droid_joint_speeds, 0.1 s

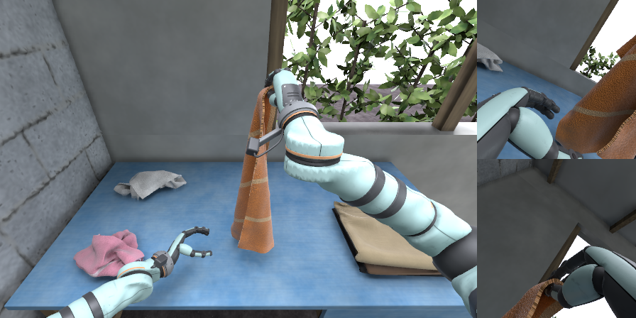R joints 63 36 -39 115 5 -78 93, 576 -64 1345, 93 18 -33, 34 -3 94, 0, tips 14 37 103, 17 46 105, 1 45 105. L joints 24 39 -46 88 39 2 85, 516 92 925, 20 -95 -24, -98 -21 0, 60, tips 13 -3 105, 18 -76 105, 4 -76 105. Torso joints 339. Base. Head 0 32. Camera 105 1 1489, 83 0 -56, 0 -100 0

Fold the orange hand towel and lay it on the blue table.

[0.00, 0.00, 0.00, 0.00, 0.00, 0.00, 0.00, 1.00, 0.000, 0.000, 0.000, 0.000, 0.000, 0.000, 0.000, 0.000, 0.000, 0.00, 0.00, 0.00, 0.00, 0.00, 0.00, 0.00, 0.25, 0.000, 0.000, 0.000, 0.000, 0.000, 0.000, 0.000, 0.000, 0.000, 0.000, 0.000, 0.000, 0.00, 0.00, 0.00]
